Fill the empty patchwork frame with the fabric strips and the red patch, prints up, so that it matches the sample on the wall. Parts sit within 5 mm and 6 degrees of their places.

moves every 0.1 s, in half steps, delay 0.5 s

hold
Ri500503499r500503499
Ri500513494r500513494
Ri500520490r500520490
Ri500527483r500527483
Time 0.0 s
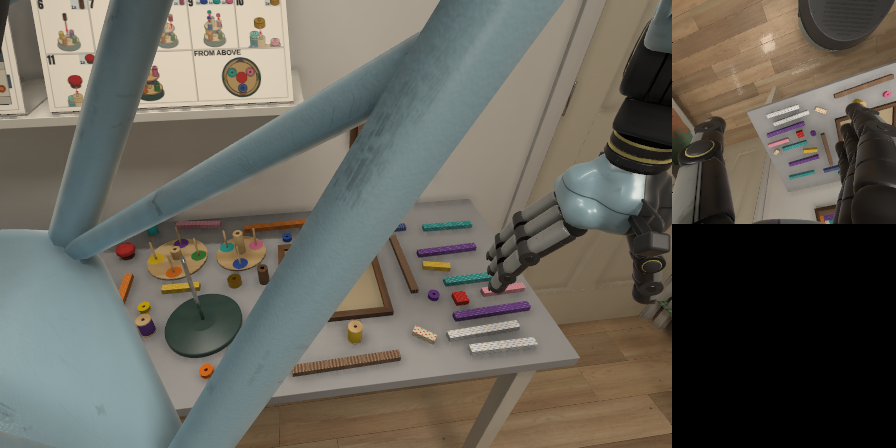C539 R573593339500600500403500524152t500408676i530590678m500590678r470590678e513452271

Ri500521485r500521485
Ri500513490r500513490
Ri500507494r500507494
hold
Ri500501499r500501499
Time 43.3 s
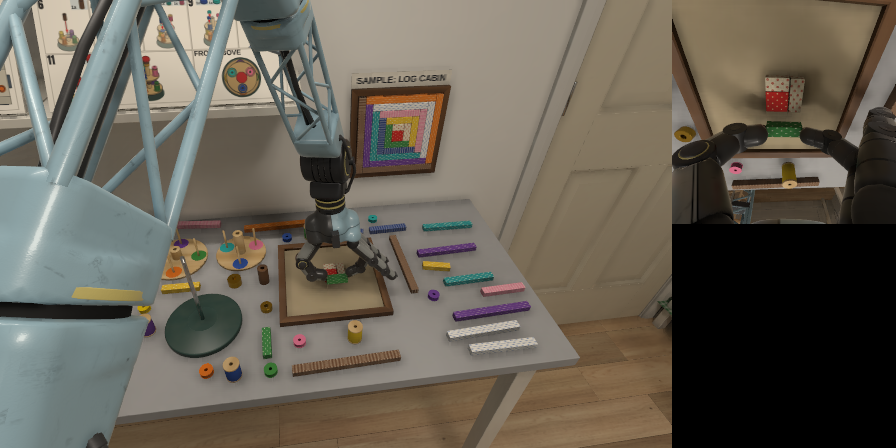C539 R496659399507599487599494514039t500468658i530614666m500530661r470619662e468490354

R498516502
R498508504
R500502506
R500500506
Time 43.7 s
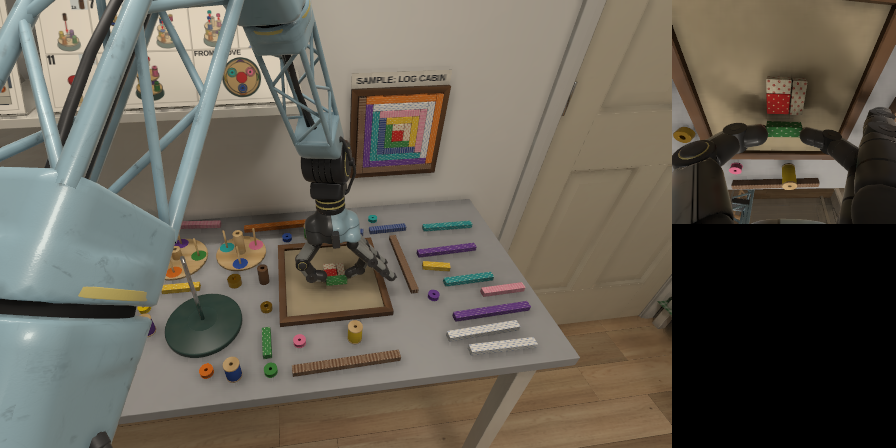C539 R496661400507599484599496515039t500468658i530614666m500530661r470619662e469493356

R500502506
hold
hold
hold
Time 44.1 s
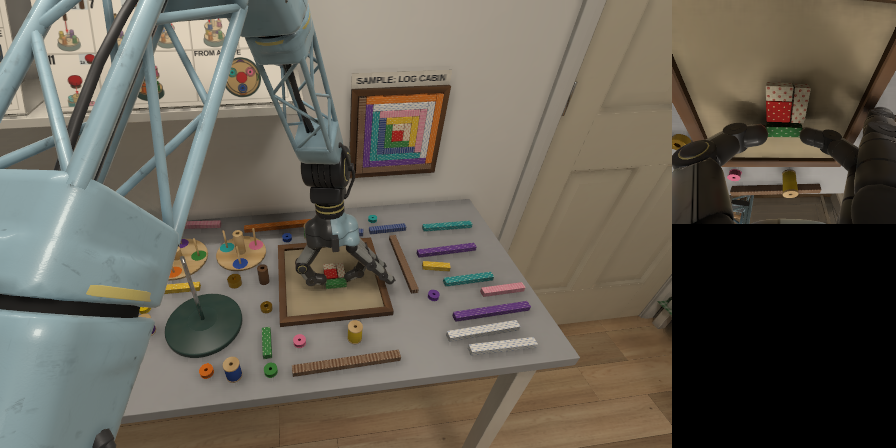C539 R496663400507598484599496515039t500468658i530614666m500530661r470619662e469495357

R500500500t500501500i500503498m500499500
R500502500t500499500i500501500m500499500
R500500500m500501500
R500498500
R500492500t500498500i500498502m500502500
R500486500t500496500i500504497m500504500r500502498
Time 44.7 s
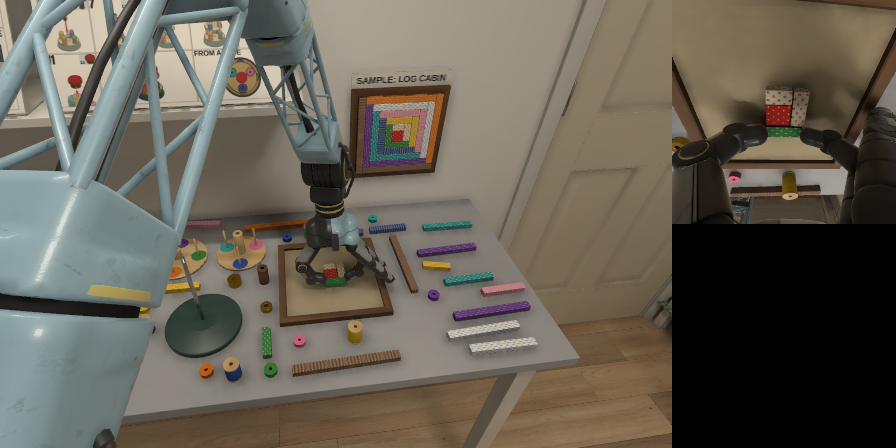C539 R496664401507598484599496515039t500468658i530614666m500530661r470619662e469496357

R502478500t500497500i500507494r500504496
R500472500i500508493m500502499r500505496
R500472500i500507494
R500476500
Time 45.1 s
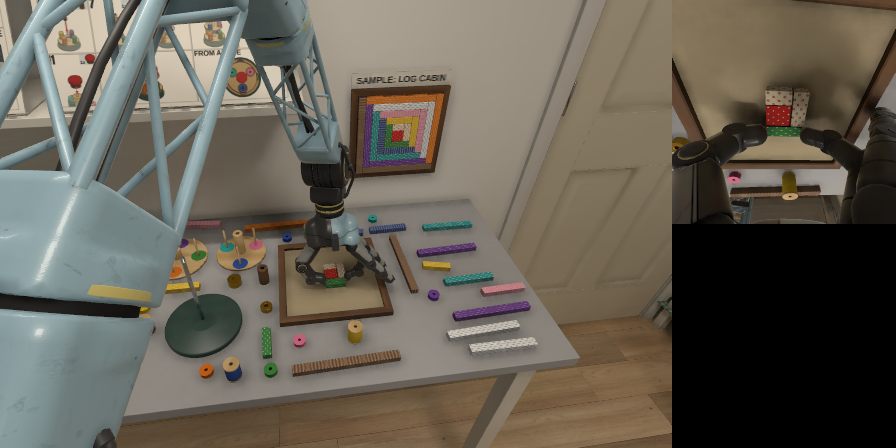C539 R496664401507598484599496515040t500467658i530614666m500531661r470619662e468495357

R500486498r500505496
Ri500501499
R500500500r500502498
hold
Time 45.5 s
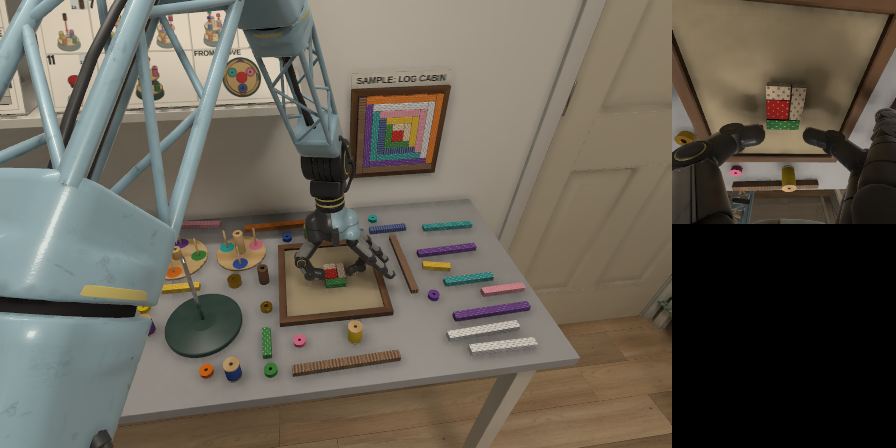C539 R496658401507599484599495515046t500464658i530622659m500534660r470620661e468491355

R500498500m500498500
R496488496500492500500t500504500m500495500
R493480490502480500500t500507500m500492500
R485478483502462500500t500510500m500490500
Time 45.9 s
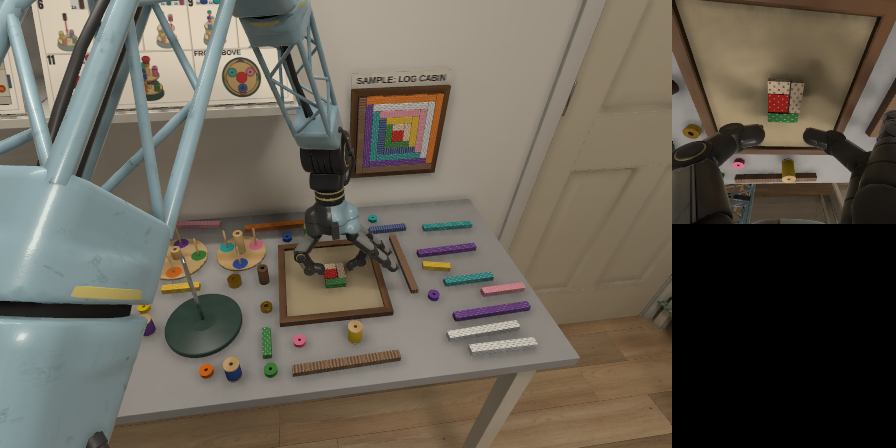C539 R496656401507599484599496515046t500464658i530624657m500534660r470624657e468490354

R479482477502448500500t500511500m500489500
R475488473502438500500t500501499i500499501m500498499
R476492469502434502500t500505497i500495504m500491496r500495504
R476494469504434502500t500499500i500501500m500498500r500500499
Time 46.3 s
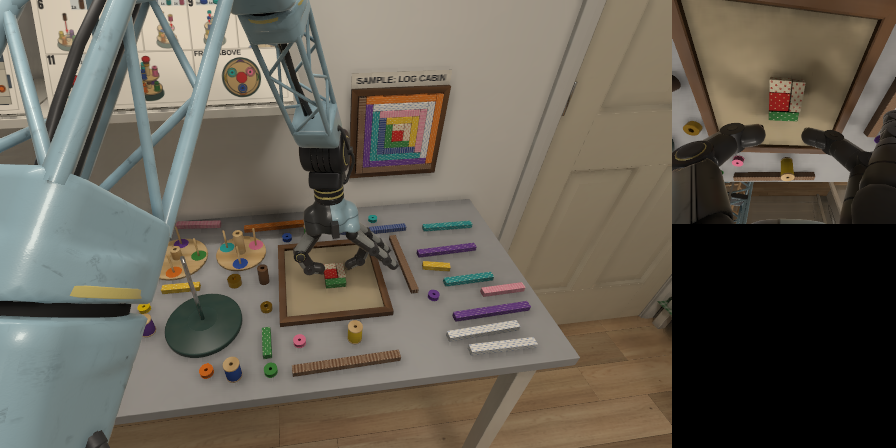C539 R495654400508599485597496522039t500467658i530625657m500529660r470624657e467488352

R476494469504434502500t500502501r500501499
R474494469502432502500t500503501m500501502
R474498469500432504500t500504498i500499501m500494498r500499501
R476500469500434504500t500508495i500494505m500486493r500494505
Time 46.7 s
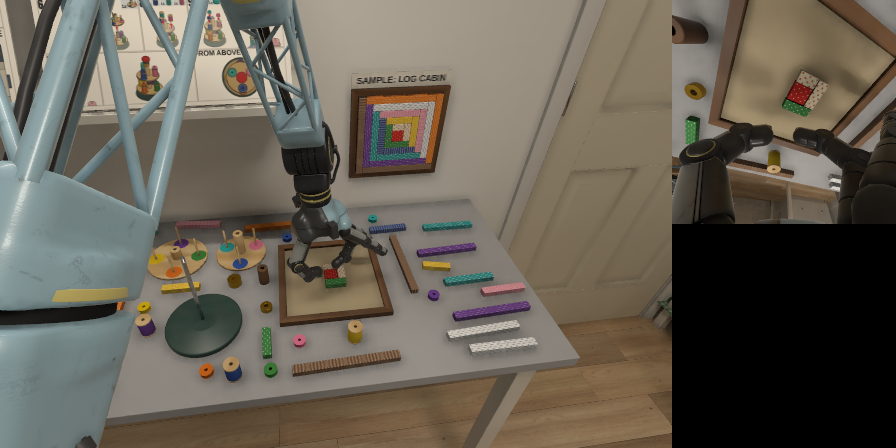C539 R490651394513599493574495567020t500475657i530622659m500519658r470622659e466481347

R476498469502434504500t500501500i500501500m500500501r500501500
R476498469502434504500t500500502m500506503
R476500469500434504500
R476502471498434504500
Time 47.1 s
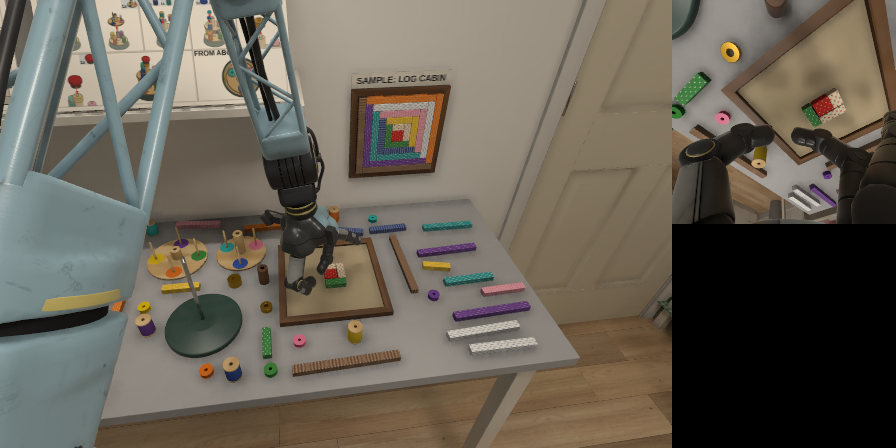C539 R484650388513599500538495593017t500477658i530624657m500518659r470624657e468475342

R476500471498434504500
R476500471498432504500
R478502471498432504500
R478504471498434506500e559504487
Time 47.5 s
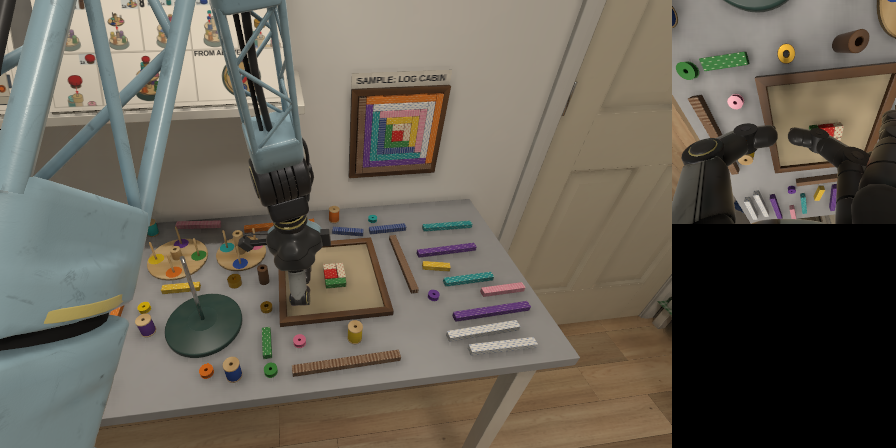C539 R479650382508599507488494599014t500480658i530624657m500517659r470625657e471472338

R476504471498434504500e563506487
R478506471496434504500e557510489
R476508471496434504500e554514493
R476510471496434504500e552516497
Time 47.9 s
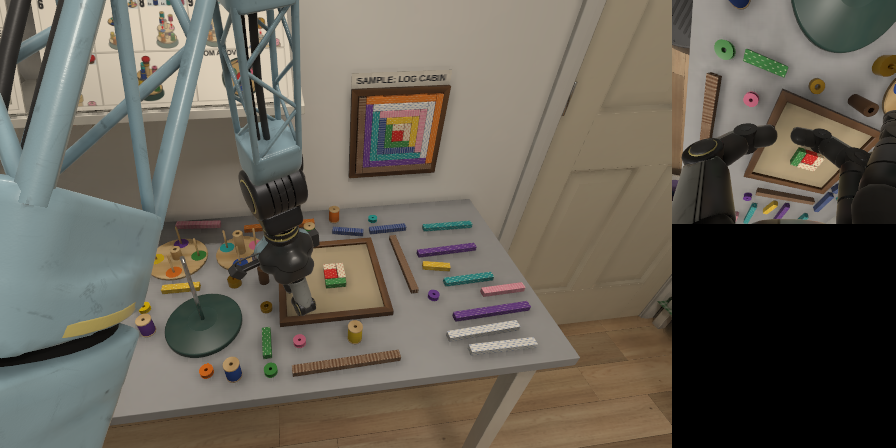C539 R473650375501600508435495576016t500480658i530625657m500518660r470625657e478471335

R477512473496434502500e548520501
R477516475496436502500
R479522477496444502500
R485528481498458500500
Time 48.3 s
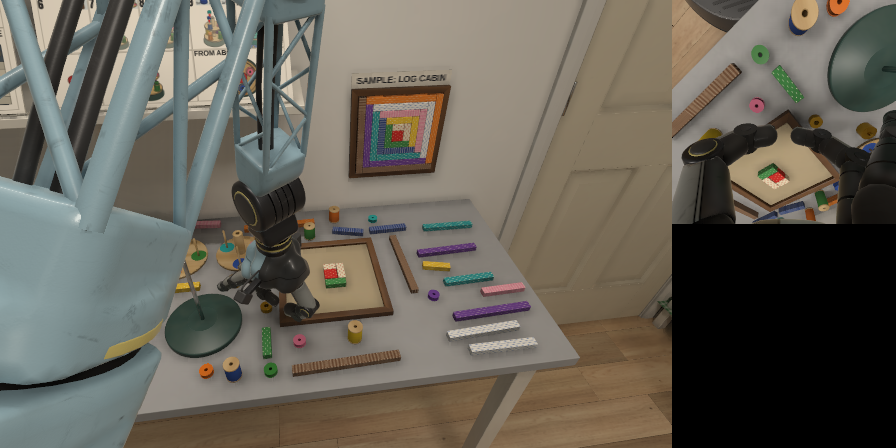C539 R467651368496600505406494535016t500479658i530625657m500518660r470625657e489472333

R489530487498474500500
R492518494498488500500
R500506498
hold
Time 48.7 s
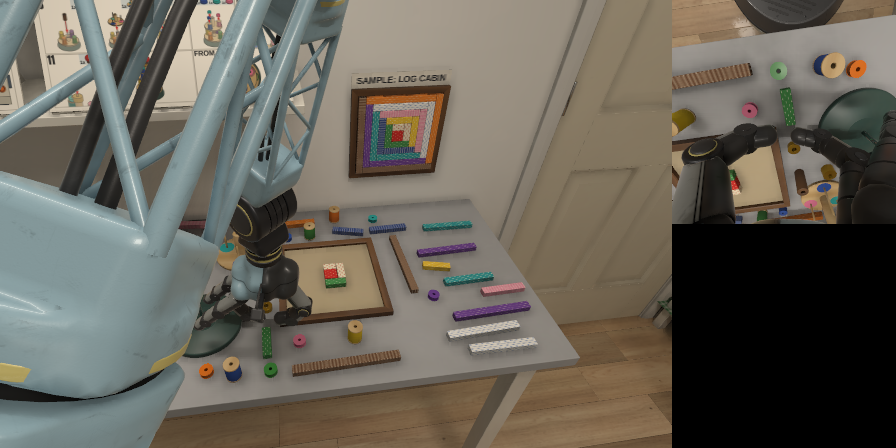C539 R463655363494600500401494490016t500479658i530625657m500518660r470625657e497477334

hold
R500512500
R498524498502502502500
R498530500
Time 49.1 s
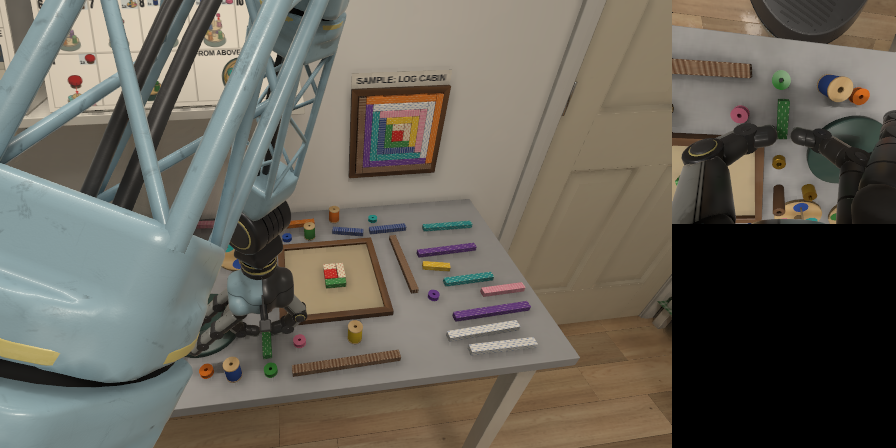C539 R461659362494600498402494482016t500479658i530625657m500518660r470625657e496481338

R500526500500500500500
R502518500
R500510500
hold
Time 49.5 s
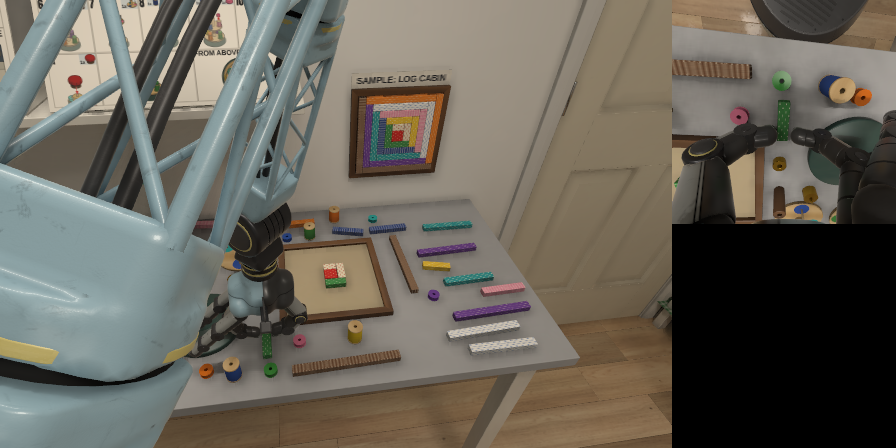C539 R461661362493600499402493483016t500479658i530625657m500518660r470625657e494482340

hold
hold
Rt500505500m500497500
Rt500506500m500495500
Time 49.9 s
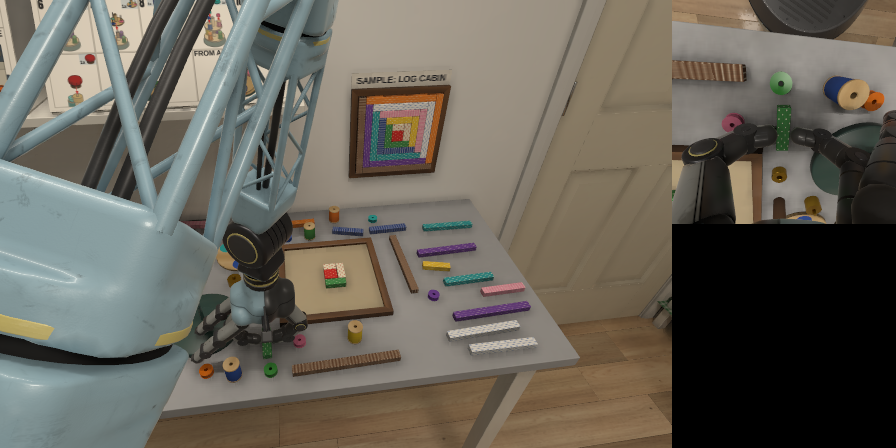C539 R461666362493600499402493483016t500479658i530625657m500518660r470625657e490485344

hold
Rt500499500m500500501
Rt500501498i500498501m500496498r500498502
Rt500502498i500494505m500495497r500494505
Rt500503498i500493506r500494505
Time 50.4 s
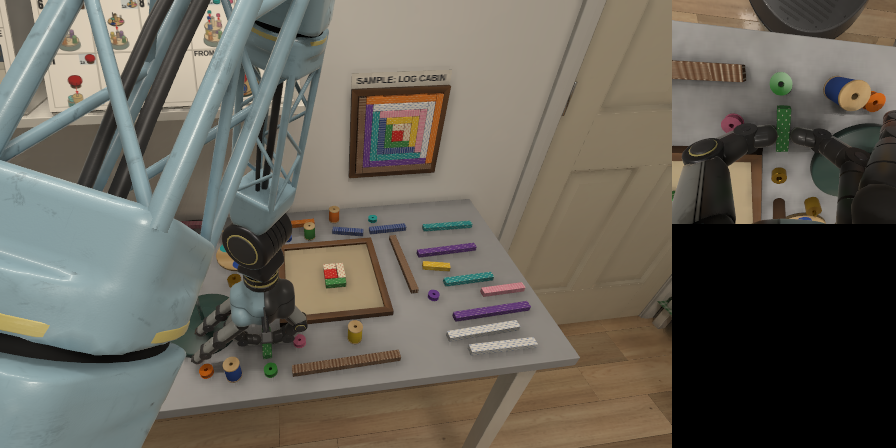C539 R461666362493600499402493483010t500483658i530625657m500516660r470625657e490485344

Ri500494505m500494497r500494505
Rt500504498i500492506r500492506
Ri500492506m500493497
Rt500505497i500492505m500492496r500492506
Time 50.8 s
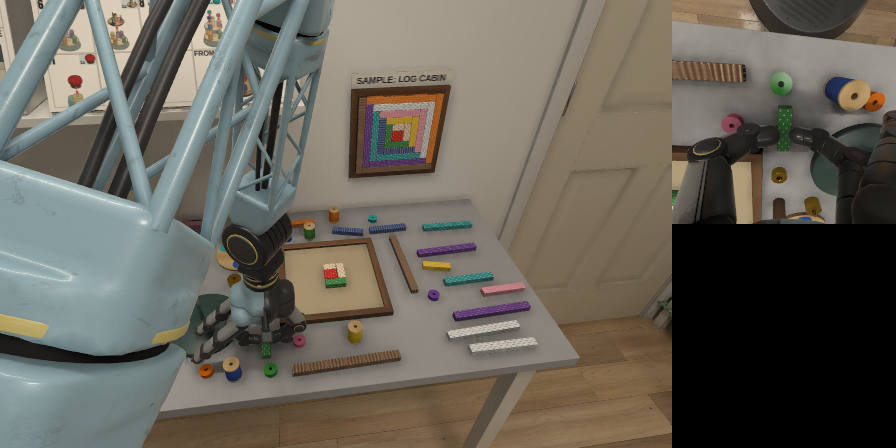C539 R461666361493600499402493483010t500482658i530622659m500516660r470623659e490485344

R502490502500504498500i500492505r500492506
R504470504500508498500t500504498i500492505m500494497
R507454510500522498500t500503499i500492505m500495498r500492506
R511452519500540500500m500496499r500492505
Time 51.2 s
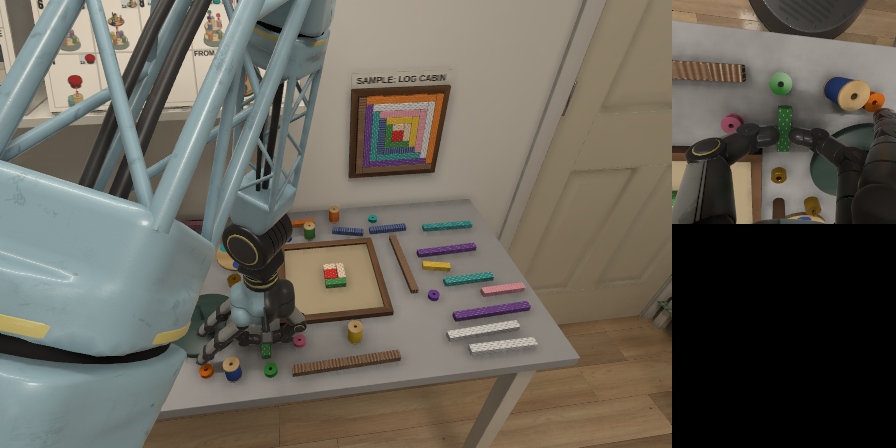C539 R461666361493600499402493482010t500482658i530613666m500516660r470620661e490485344

R513460525498554500500t500502499i500499500m500497499r500493504
R516470531498562500500i500504497r500496502
R518478533500568502500i500507496r500501500
R518484533500568502500i500507496r500504498
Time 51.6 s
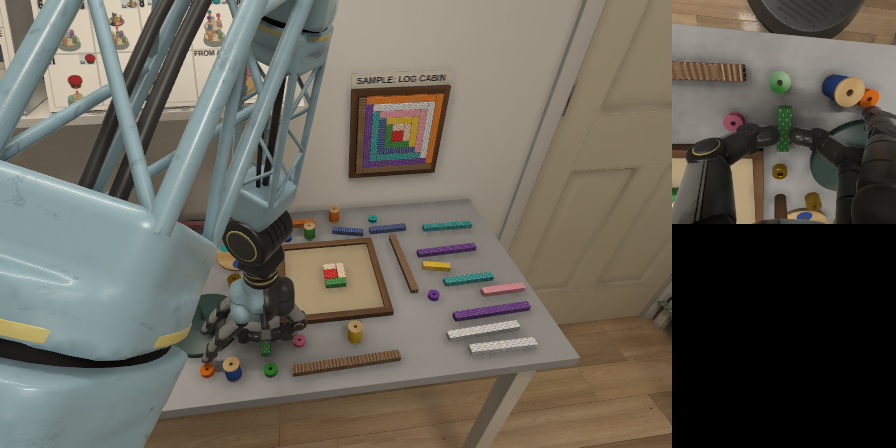C539 R462660363493600500401493490010t500482658i530603672m500516660r470612667e493481339

R516488533500568500500i500506496m500498499r500504497e482490499
R518492533500568498500i500505497r500504497e474492505
R518494533500568498500i500504497
R518494533500568500500t500501499i500503498r500503498
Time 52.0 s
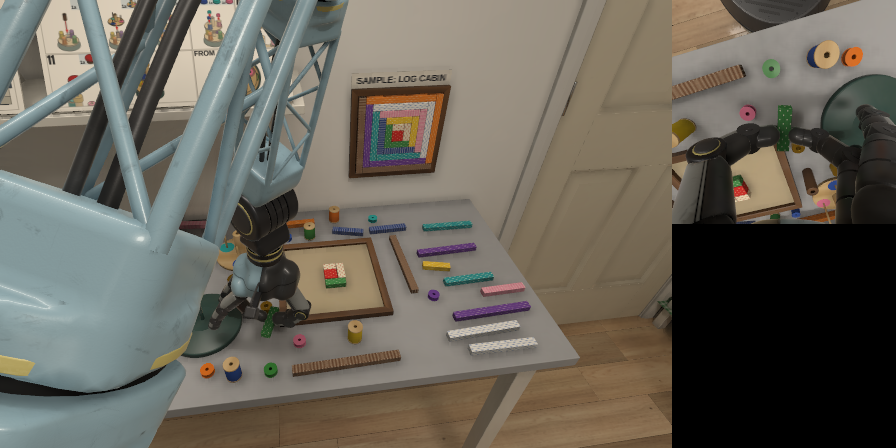C539 R465653369493600502407493535010t500483658i530605671m500516660r470607670e495476334

R518494533500568500500i500502498r500502498
R518496533502568498500
R518498533502568498500i500502499r500502499
R516498533500568500500
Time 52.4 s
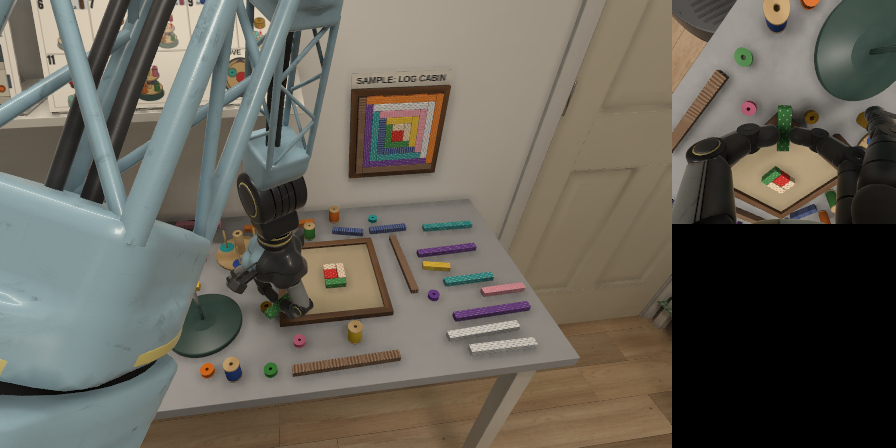C539 R469651375495600504432494573010t500483658i530611667m500516660r470611667e490474334

R518500533500568500500
R518502533500568500500
R516502533500566498500
R518500533502566498500
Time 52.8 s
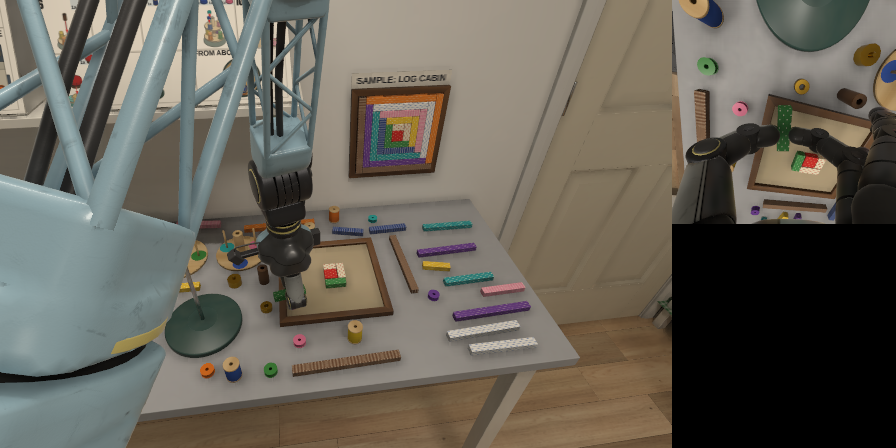C539 R473650383499600506484494598010t500483658i530614665m500516660r470614665e483474336

R518502533502568498500
R518504533500568500500
R516508535500568500500
R518510535500568500500
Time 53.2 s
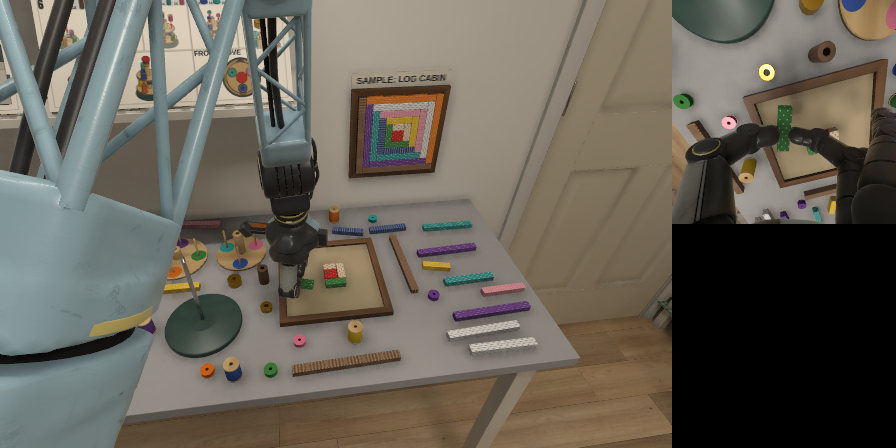C539 R477651390501600506529494596010t500483658i530615665m500516660r470615665e477475340

R516512533500564498500
R516518529500560498500e475528527
R513524525502550498500
R511530517502534498500
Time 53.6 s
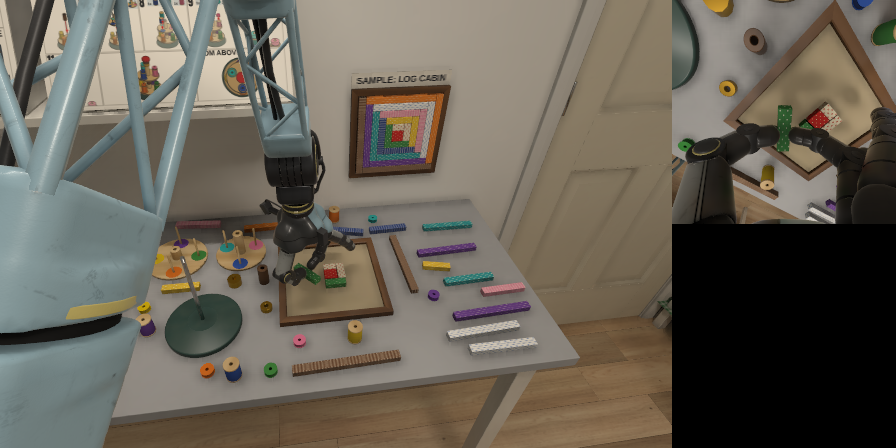C539 R481651397504600504573494568010t500483658i530615665m500516660r470615665e470478344

R505524510500518500500
R502512504500508500500
hold
hold
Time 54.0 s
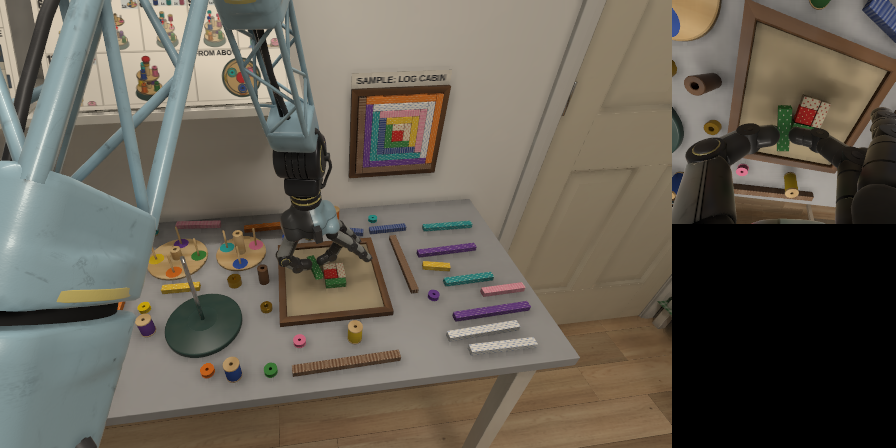C539 R485656404506600501597494523010t500483658i530615665m500516660r470615665e465484350

hold
R500504500
R498510500
R498516500
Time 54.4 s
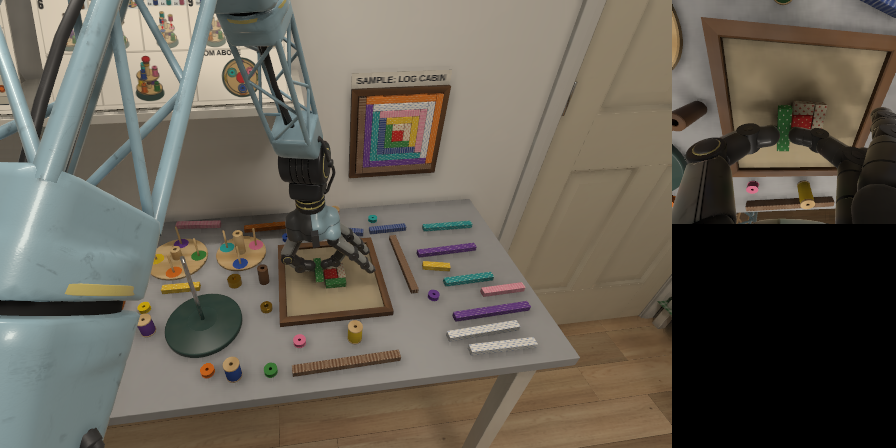C539 R486659406506600500599494514010t500483658i530615665m500516660r470615665e464488353

R502520500
R506514500
R506508500
R504502500
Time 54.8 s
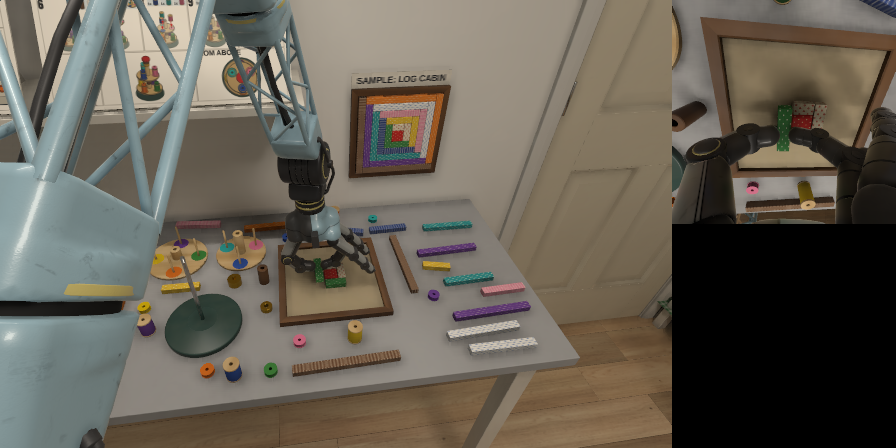C539 R486659406507600501599493514010t500483658i530615665m500516660r470615665e464488353

R502502500
hold
hold
hold
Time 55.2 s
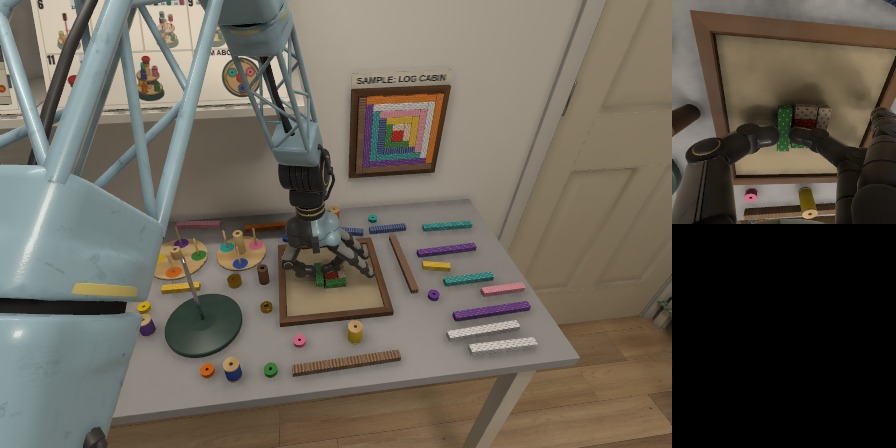C539 R486663406506600500599494515010t500483658i530615665m500516660r470615665e465491355

Rt500501500m500499499
R500502500t500501500m500499500
R500500500t500499500m500501500
R502496500
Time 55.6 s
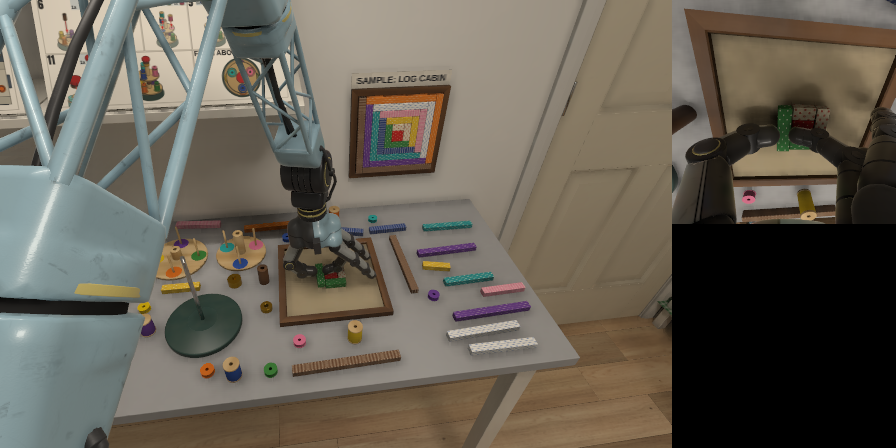C539 R487663406506600501599493515010t500483658i530615665m500516660r470615665e465491355

R506480500t500498500m500502500
R514464501500494500500t500497500i500505496m500503500r500505496
R540452506496480498500i500507494r500507494
R569452512492464498500i500507494r500508494
R593462515490450497500i500505496
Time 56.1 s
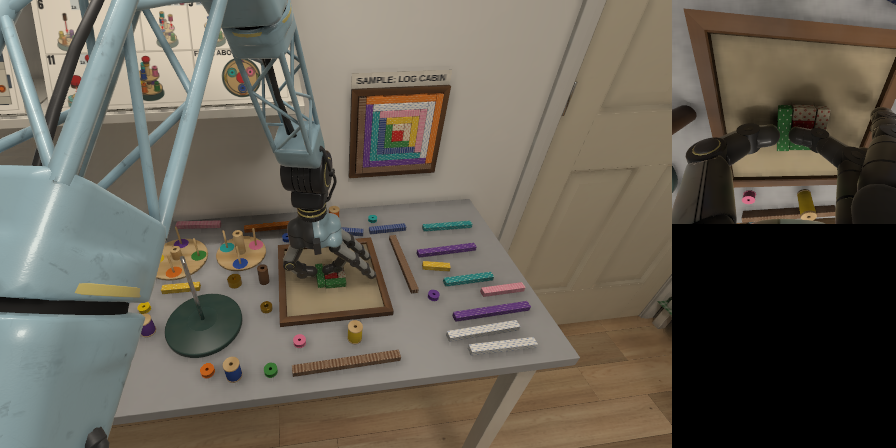C539 R487663406507600501599493515011t500482658i530615665m500516660r470615665e465491355

R607476516488442495500i500503497r500503497
R609486518488440493500i500502498
R609492518488440493500r500501499
R609496518490440491500
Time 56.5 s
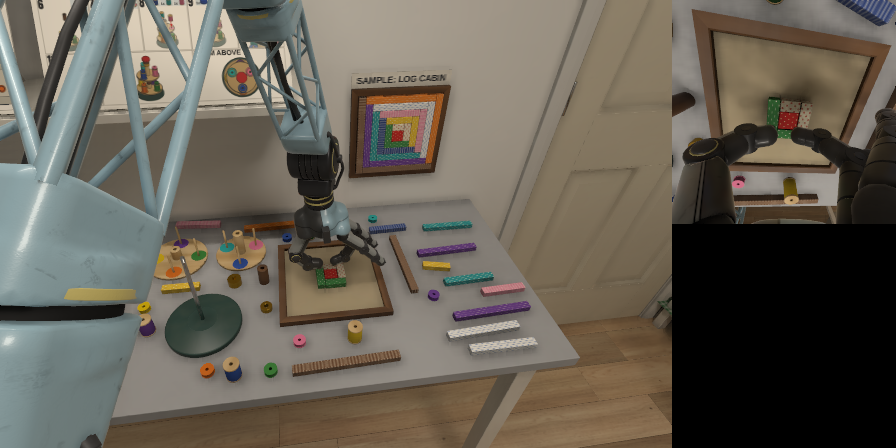C539 R498653408508600499594493534016t500479658i530622659m500519661r470623659e470486351

R611502516493440490500
R609506518495440490500
R607510518495440490500e562528493
R601518515497444488500e558530495
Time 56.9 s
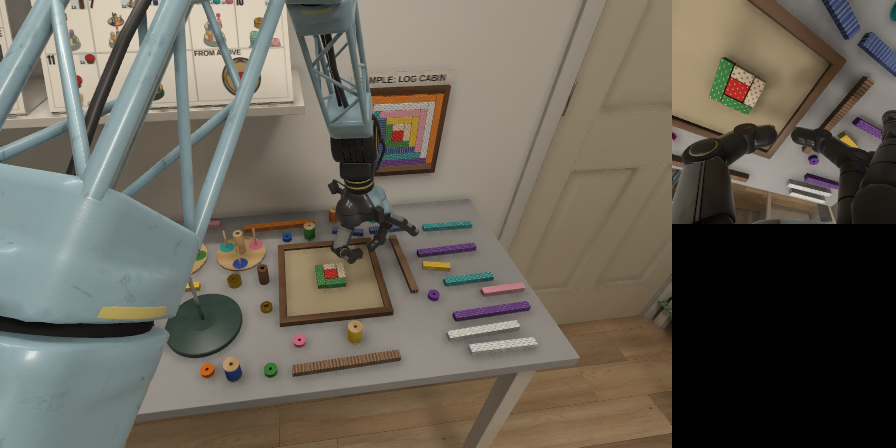C539 R518650411513599495573494568017t500479658i530624657m500519661r470624657e485489349

R589526515499450488500e548530497
R562534509500466492500e532530504
R532534506502482496500
R510522503
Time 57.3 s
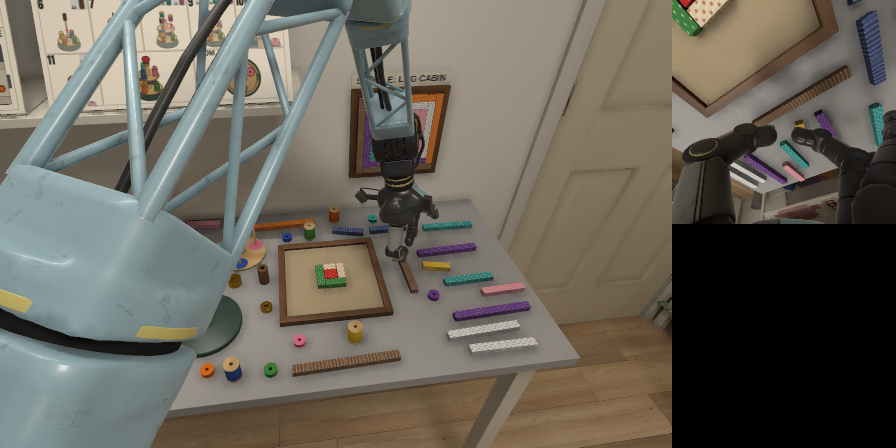C539 R542651415521598498534495594017t500479658i530624657m500519661r470624657e499494348

hold
hold
hold
R498514500
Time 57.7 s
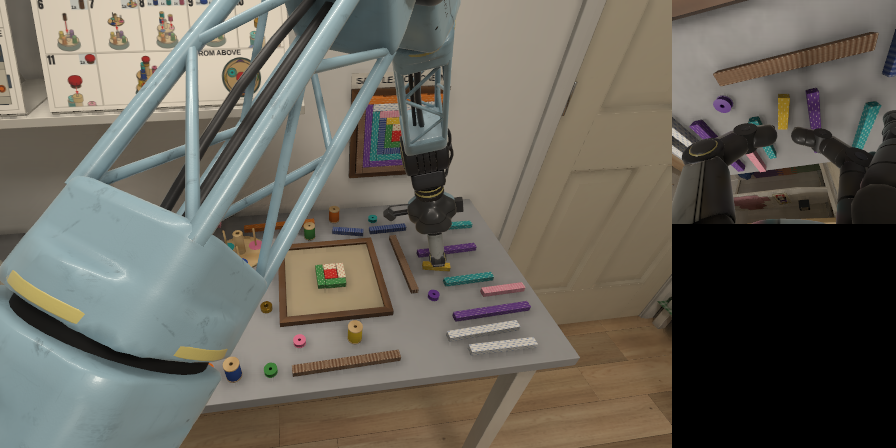C539 R557658417526597503508495600017t500479658i530624657m500519661r470624657e507501348

R498526500
R498532500
R500526500
R500518498
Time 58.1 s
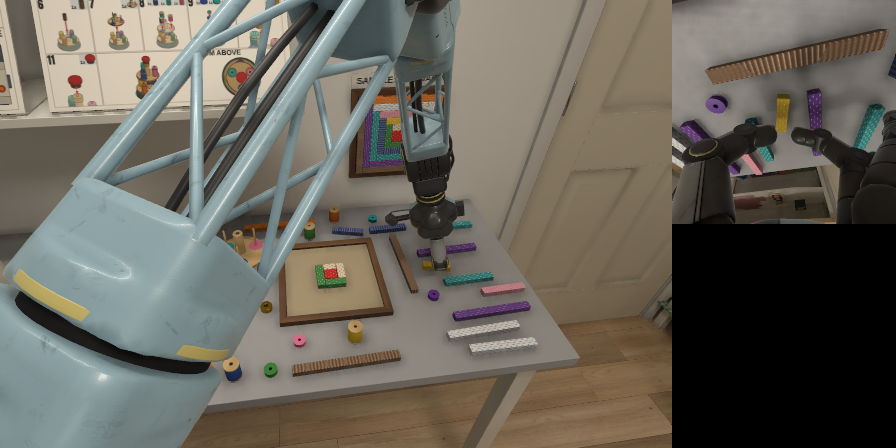C539 R557659417526596504507494600017t500479658i530624657m500519661r470624657e507502349

R500510500
R500504500
hold
hold
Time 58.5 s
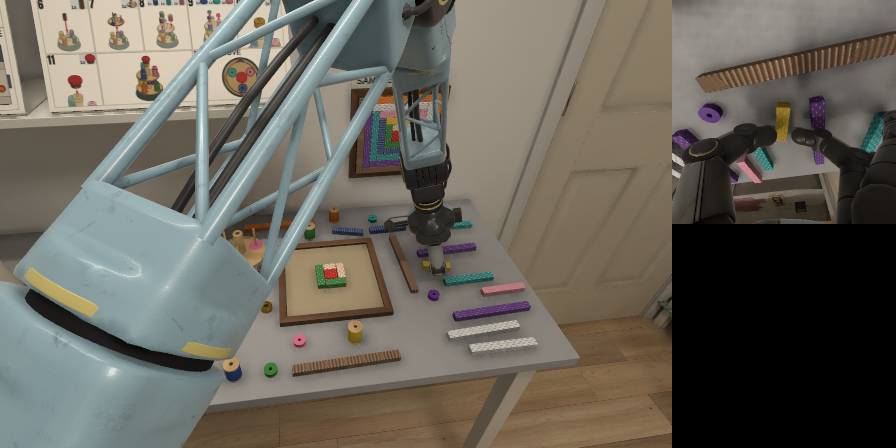C539 R556665417526596504507494600017t500479658i530624657m500519661r470624657e507506351

hold
Rt500503500m500496500
Rt500505500m500494500
hold
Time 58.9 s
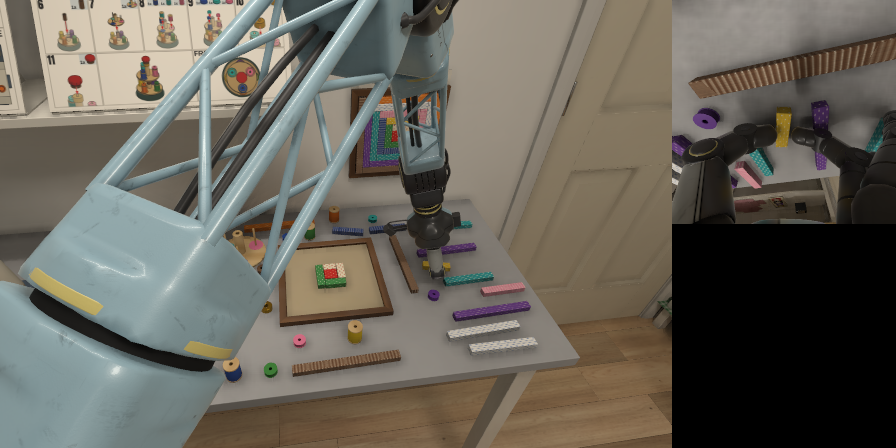C539 R556666417526596504507494600017t500479658i530624657m500519661r470624657e507507352

Rt500501500m500498500
Rt500501498i500499501m500496497r500499501
Rt500502498i500497503m500494497r500494505
Rt500503498i500495504m500494497r500493506
Ri500493505m500494497r500492506
Rt500504498i500492506m500493497r500492506
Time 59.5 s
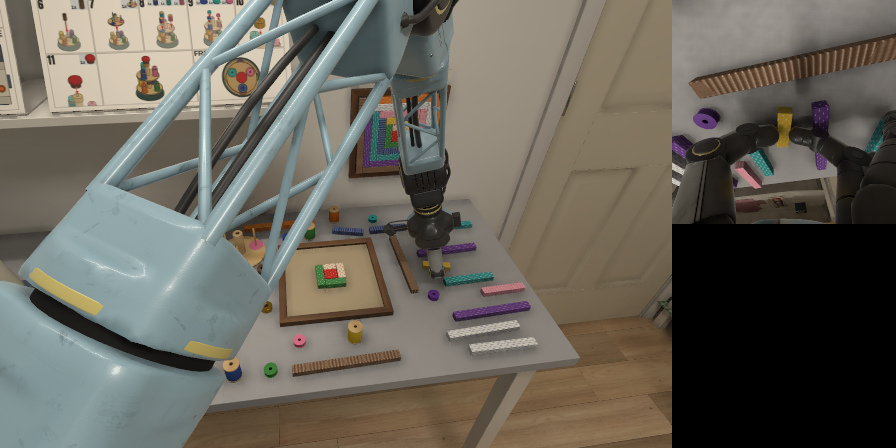C539 R556666417526596504507494600010t500482658i530624657m500516661r470624657e507507351

Ri500493505m500494497r500492506
Rt500503499i500494505m500495498r500492505
R498488500t500502499i500494504m500496498r500493504
R494468500500506500500i500495504m500497499r500496502
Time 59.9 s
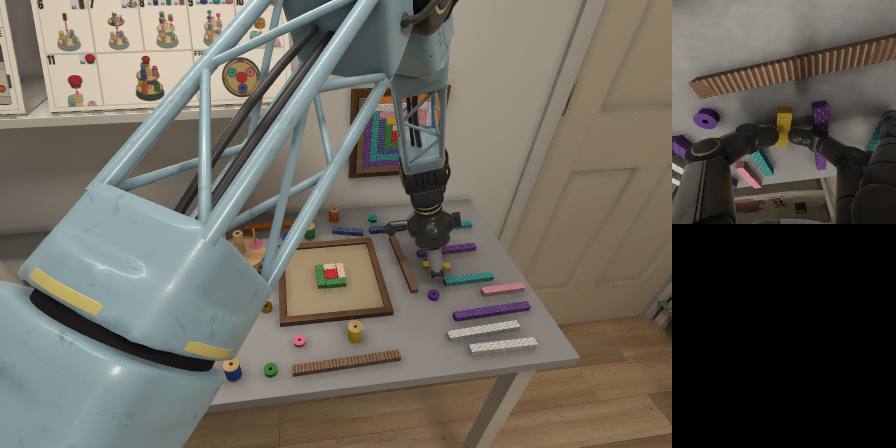C539 R556666417526596504507494600010t500482658i530619661m500515660r470618663e507507352

R482452501500520498500i500497502r500501500
R468452502500538500500i500500501r500503499
R456458506500554500500i500501499r500503498
R452468503498564500500
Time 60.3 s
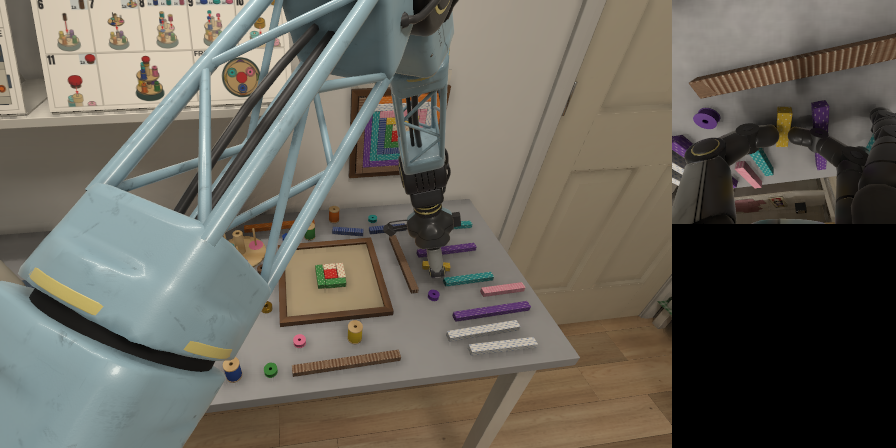C539 R556665417526596504507494600010t500482658i530611667m500515660r470607670e507506351

R446478503498568500500
R444484503498570500500i500502499r500502499
R448488503500570500500i500503499r500502499e465512518
R448490503500570502500i500503498r500502499
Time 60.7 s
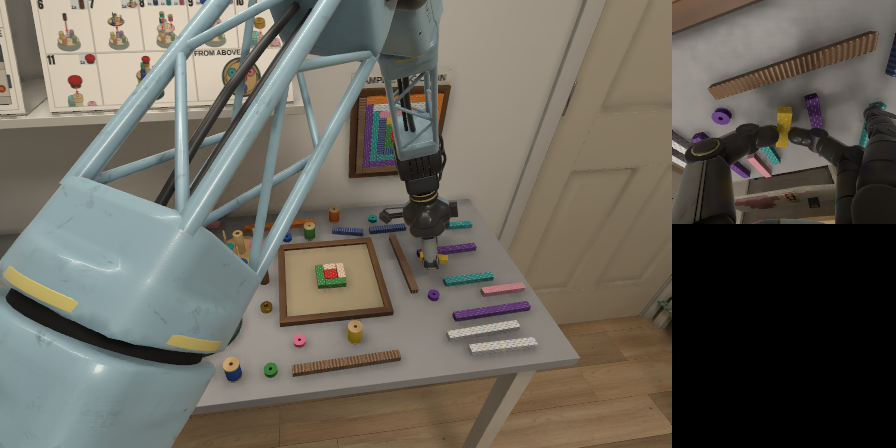C539 R550656417527596497533493594010t500482658i530609669m500515660r470609669e498500352

R448492501498570502500t500501499r500502499
R448496501498568502500i500502498m500498499r500502498
R448498503500568500500
R450498501500568500500r500501499
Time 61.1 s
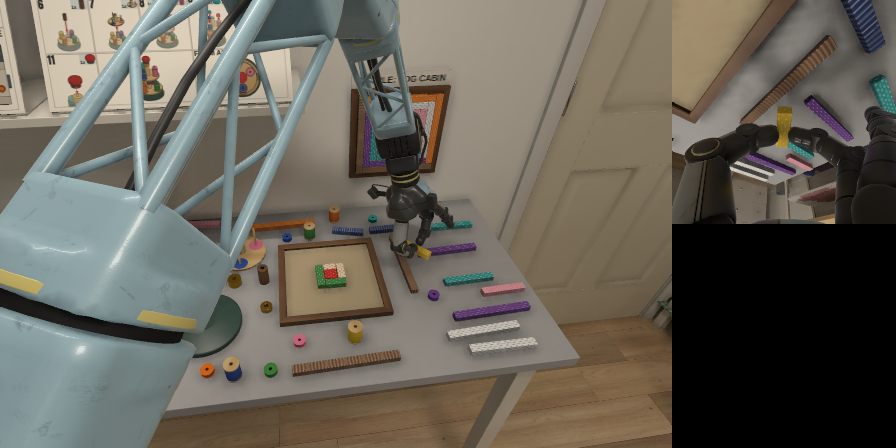C539 R540652417523596485571494570010t500482658i530611668m500515660r470611668e488501356

R448498501500568502500r500502499
R448500501500568502500
R448502501500568502500
R448502499500568502500
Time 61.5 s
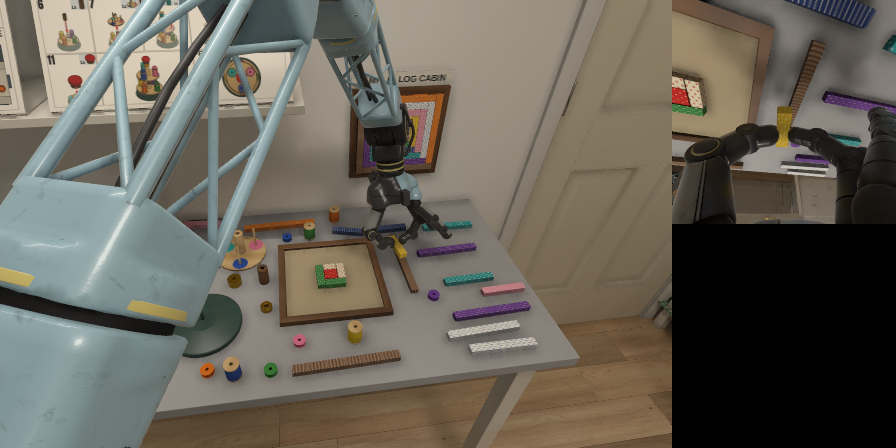C539 R529651417512596476597494525010t500482658i530613666m500515660r470613666e482504359

R448504499500568502500
R448504499500570502500
R448506499500570500500
R448508499500568500500
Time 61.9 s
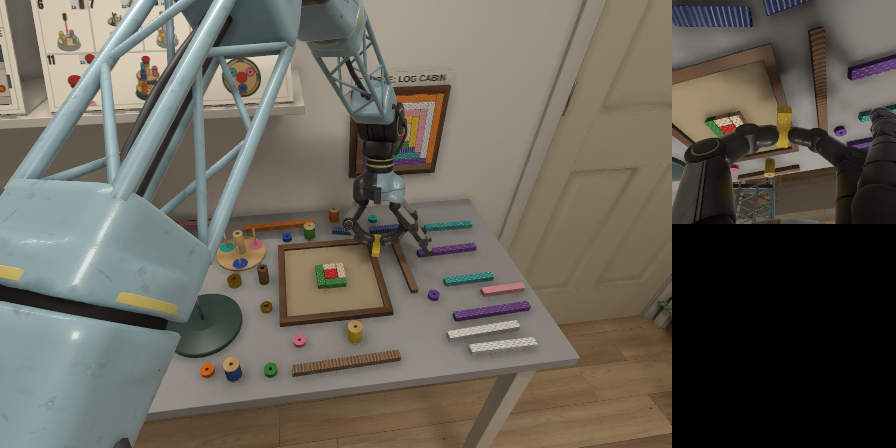C539 R516650418497596474594494467010t500482658i530614665m500515660r470615665e478505361

R450512499500566502500
R452518499500562502500e492490496
R460524498500552502500
R472530498502536500500
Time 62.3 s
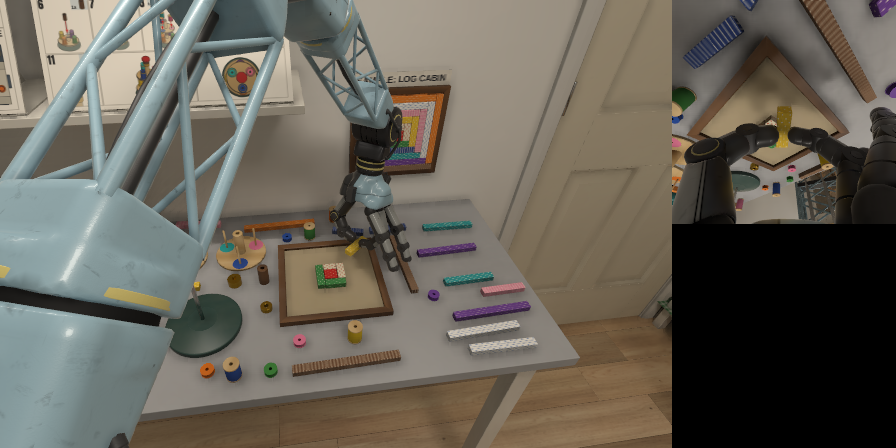C539 R504652418484596479564494424010t500482658i530614665m500515660r470615665e475503361

R486526499502520500500
R494512500
hold
hold
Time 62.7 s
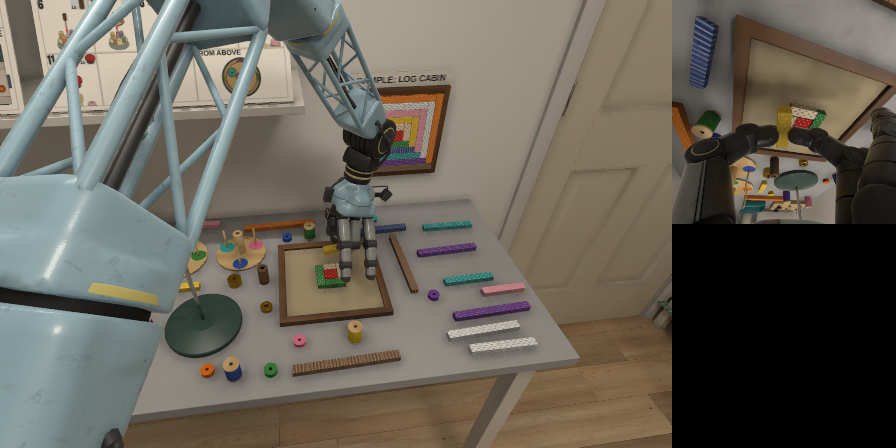C539 R494655418476596487528494404010t500482658i530614665m500515660r470615665e472501360

hold
R502508498498498498500
R502514498
R500520498500500498500
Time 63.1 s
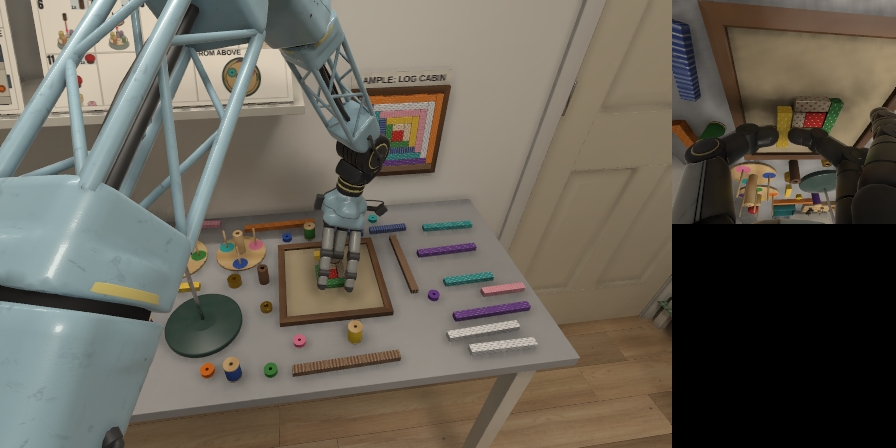C539 R491659418474596491515494401010t500482658i530614665m500515660r470615665e472502361

R500518498
R500514496
R500508494
R500504494
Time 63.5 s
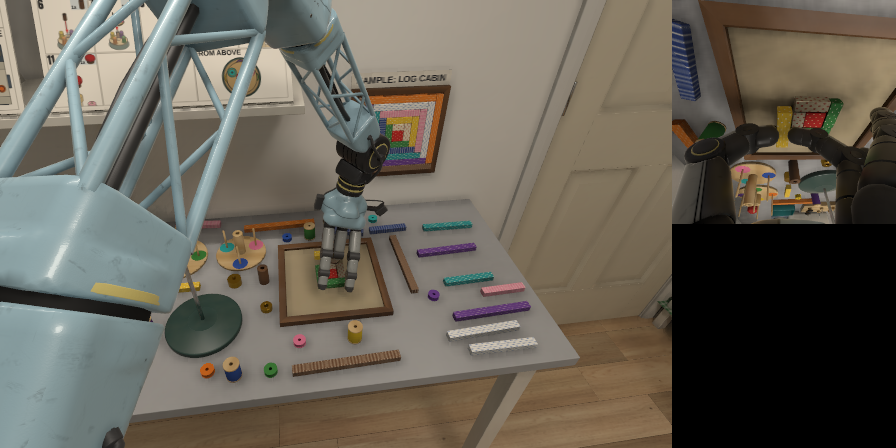C539 R492660418475596490516494401010t500482658i530614665m500515660r470615665e471504362

hold
hold
R500502498i500501499
Ri500501500m500499500
